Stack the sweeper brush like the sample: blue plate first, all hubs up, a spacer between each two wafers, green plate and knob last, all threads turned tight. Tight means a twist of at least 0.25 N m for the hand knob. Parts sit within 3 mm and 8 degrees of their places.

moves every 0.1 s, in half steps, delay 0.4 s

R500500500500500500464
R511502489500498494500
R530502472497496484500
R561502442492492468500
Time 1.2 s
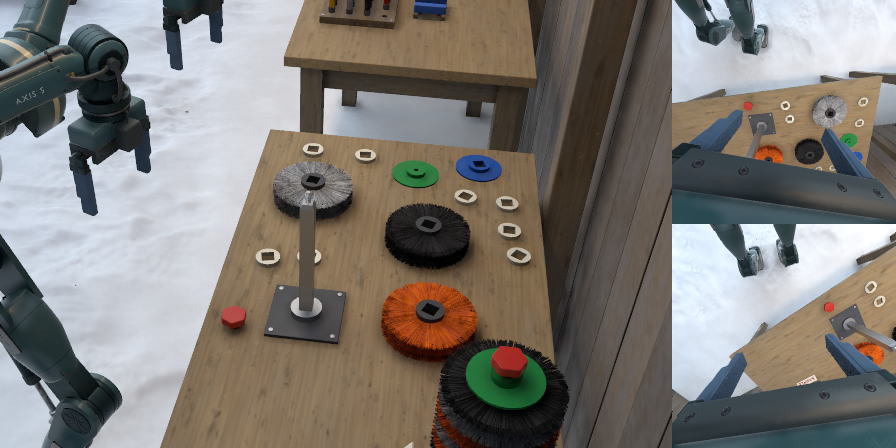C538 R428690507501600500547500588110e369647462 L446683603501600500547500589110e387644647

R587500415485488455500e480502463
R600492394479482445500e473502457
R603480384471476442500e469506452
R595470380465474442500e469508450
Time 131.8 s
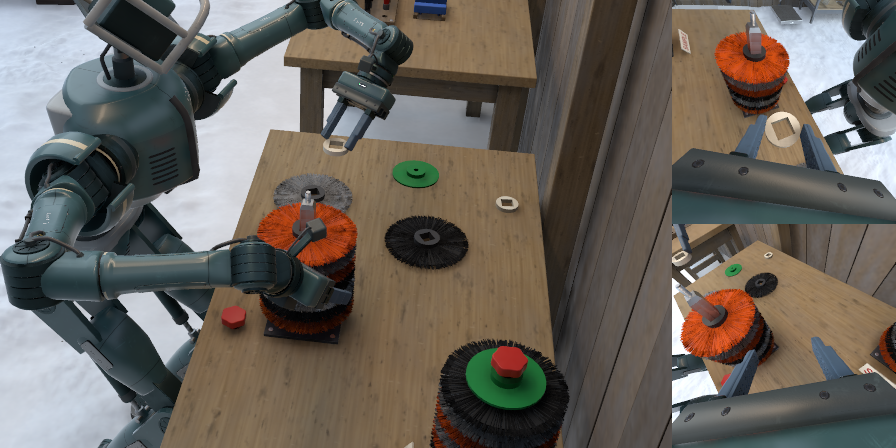C538 R503736507547567558577501436074e402705479 L509728602452567444423499564048e499701698

L478470393e509470407
L468478394e503474410
L462486402498500500500e499482416
L464492428
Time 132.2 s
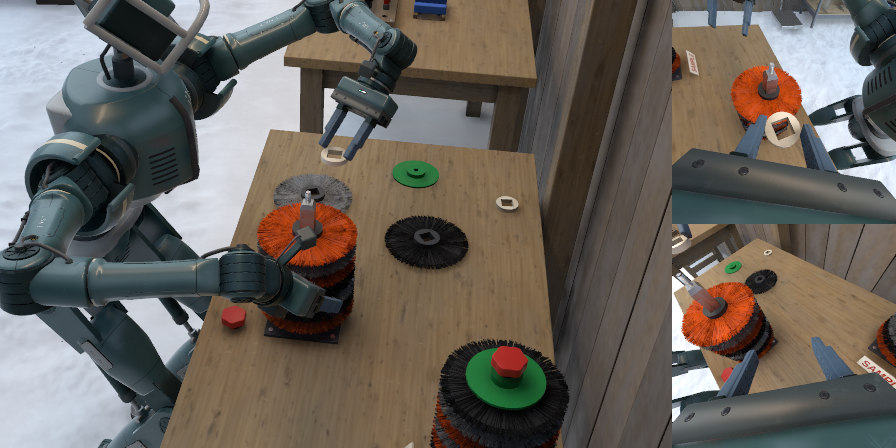C538 R500737506547567557577500436074e400707478 L508720582452567444423499564048e503696683

L473498455500500500500
L487500481
hold
L500502500
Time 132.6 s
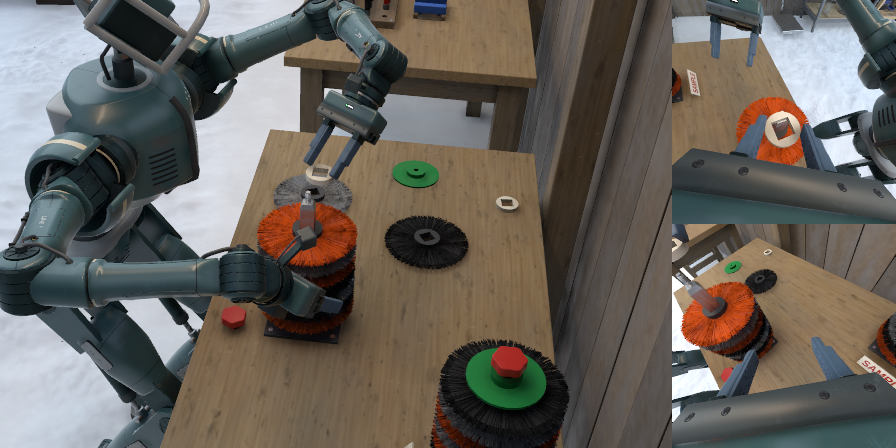C538 R500737506547567557577500436074e400707478 L501716561452567443424500565048e504691664

hold
hold
hold
L498510500
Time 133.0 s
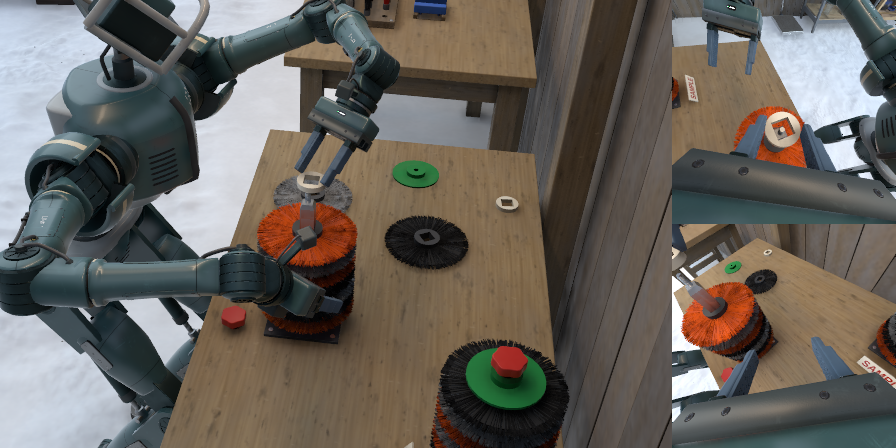C538 R500737506547567557577500436074e400707478 L498716557452567443423500564048e504690659

L494524498
L494538496500502500500
L496546496
L498550498
L500552500
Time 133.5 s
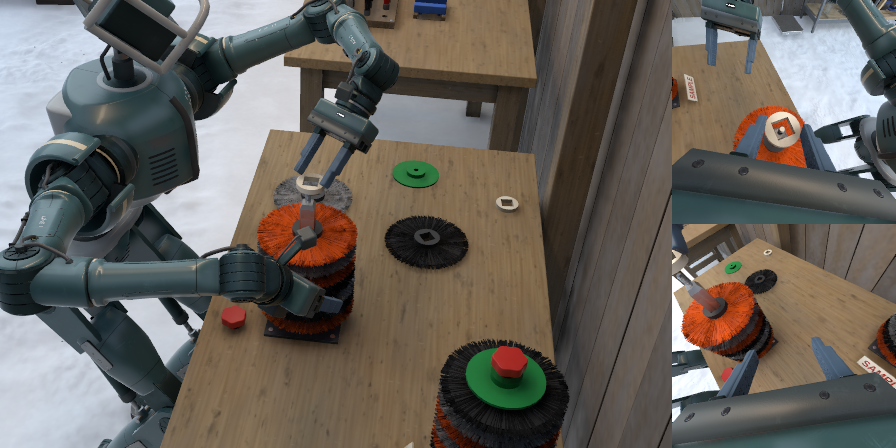C538 R500737506547567557577500436074e400707478 L498718557452567444424500564048e504690659

L498554500
L498558500e508520504
L500546500
L500530500
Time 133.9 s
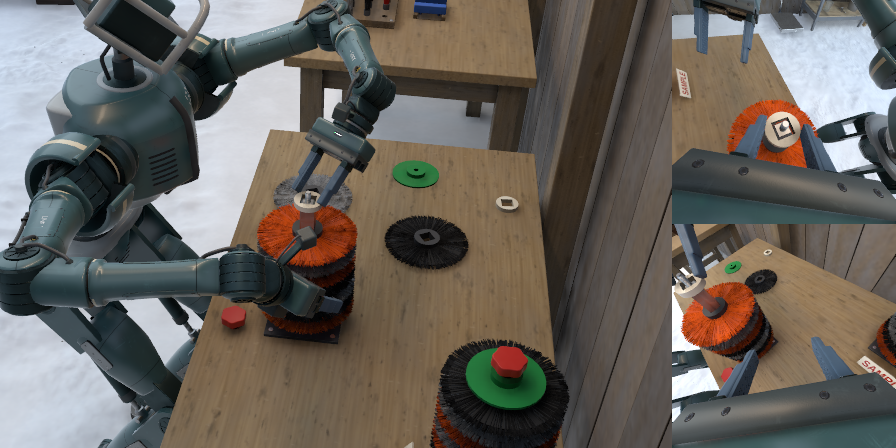C538 R500737506547567557577500436074e400707478 L497727556452567444424500565048e506694659

L500516500
hold
hold
L500502500500500500526
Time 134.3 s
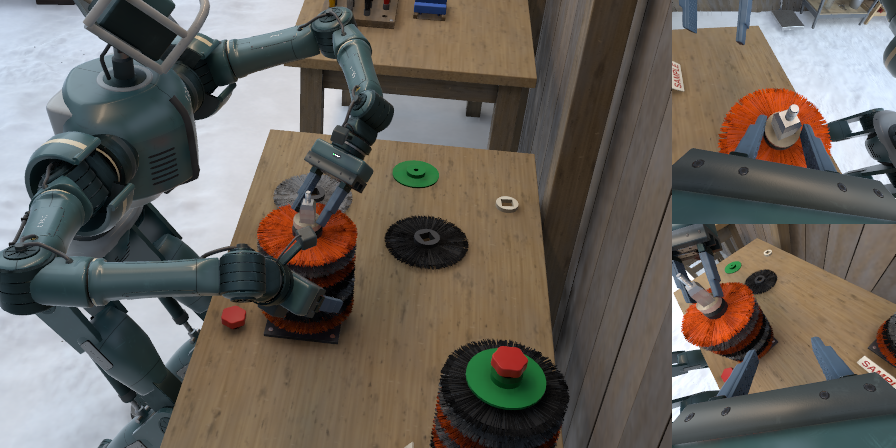C538 R501737506547567557577500436074e400706478 L497738556452567444424500565048e507699660

hold
hold
hold
hold
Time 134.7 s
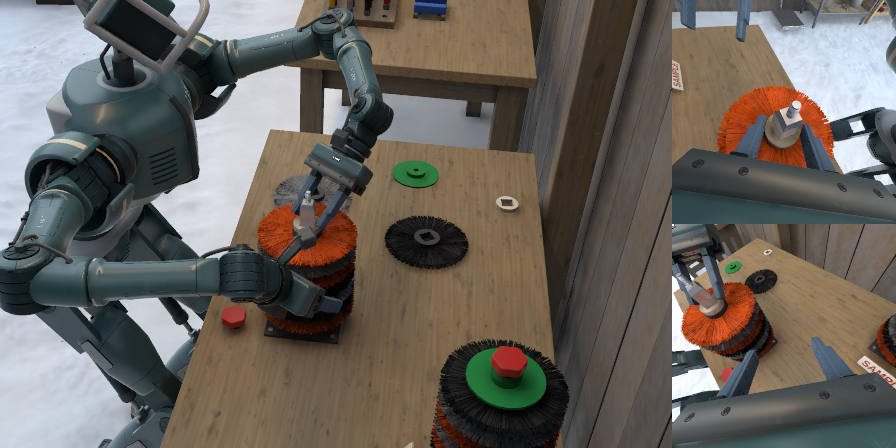C538 R500737506547567557577500436074e400707478 L497739556452567444424500565048e508700660

hold
hold
hold
L504496506
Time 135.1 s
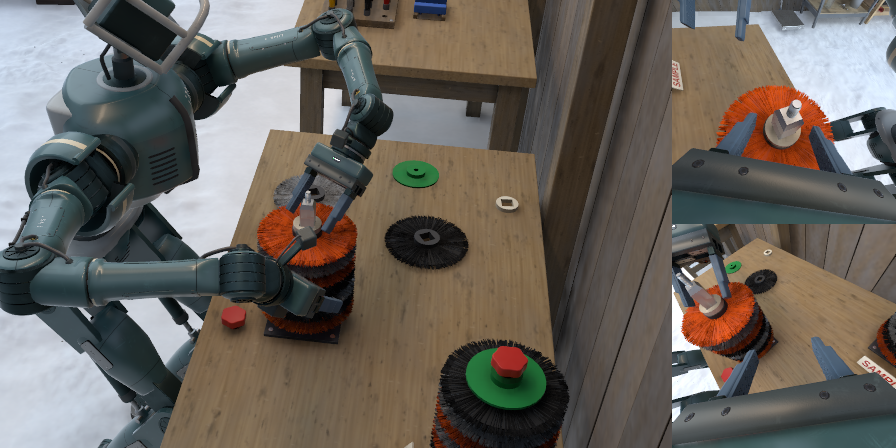C538 R500737506547567557577500436074e400707478 L497739556452567444424500565074e508700660

L513494517
L528488536
L545482557
L556478573e495500556
L557480585e494500560
L551486591e492506565
L548494595500502500500e490510565
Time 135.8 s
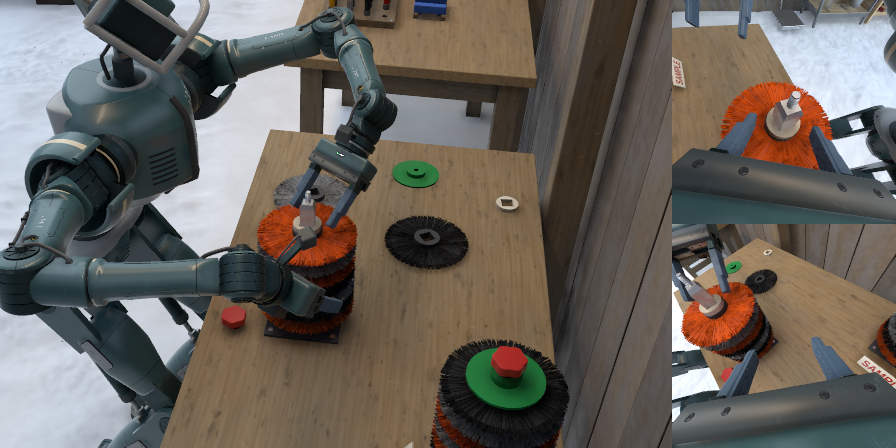C538 R500737506547567557577500436074e400707478 L500738560452567444424500565074e508700663

L538506598500504500500e486514567
L526518601500504500500e484518569
L512530599502506500500
L498542596502506500500
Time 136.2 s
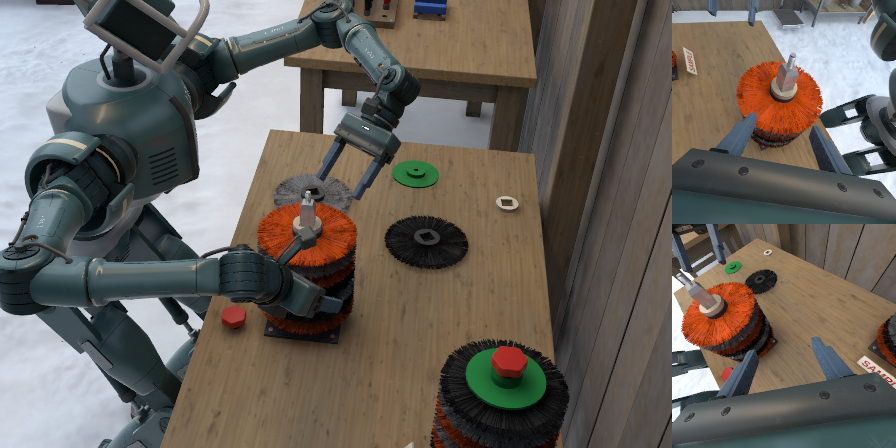C538 R500737506547567557577500436074e400706478 L511734577452567444424500565074e507701676

L485554591500508500500
L475562586500510500500
L467566580500510500500
L462570574502510498500e465524556
